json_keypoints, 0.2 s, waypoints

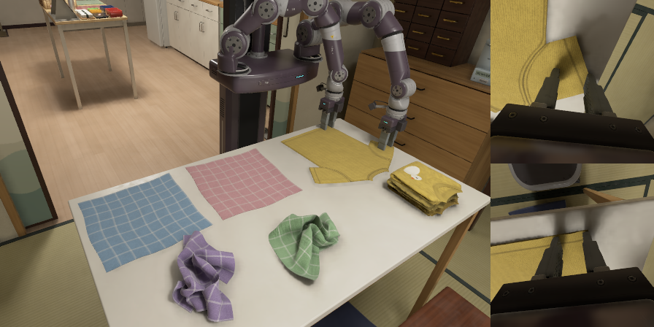R 295 129 795, 0 0 -100, -7 100 0, 34. L 523 213 795, 1 0 -100, -7 100 0, 40. Base. Camera 1140 -853 1420, -69 47 -56, 54 84 4
{"right": {"points": [295.5, 129.7, 915.2, 296.9, 102.2, 795.3, 293.3, 155.9, 795.0]}, "left": {"points": [522.4, 213.5, 915.1, 520.9, 243.3, 795.1, 525.4, 183.6, 795.1]}, "base": [0.0, 0.0, 0.000]}

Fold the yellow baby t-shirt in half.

{"right": {"points": [295.3, 129.2, 909.6, 296.7, 102.0, 789.7, 293.2, 155.6, 789.5]}, "left": {"points": [522.2, 213.2, 909.4, 520.8, 243.0, 789.4, 525.3, 183.4, 789.4]}, "base": [0.1, 0.0, 0.000]}
